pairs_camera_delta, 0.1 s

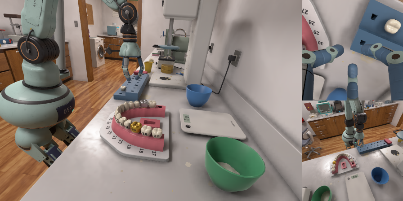R -92 -107 680, -1 94 34, 27 -33 91, 34, tips 0 -25 146, 21 12 147, -22 12 147. Base. Camera 326, 7 -90 -43

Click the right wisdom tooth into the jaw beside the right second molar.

position x=-18 y=-11 z=+21 rotation rx=-0.6 ry=-22.3 rz=-8.0 grip=-1 thumb thumb_x=+0 thumb_y=+0 thumb_z=+0 index index_x=+0 index_y=+0 index_z=-1 middle middle_x=+0 middle_y=+0 middle_z=-1
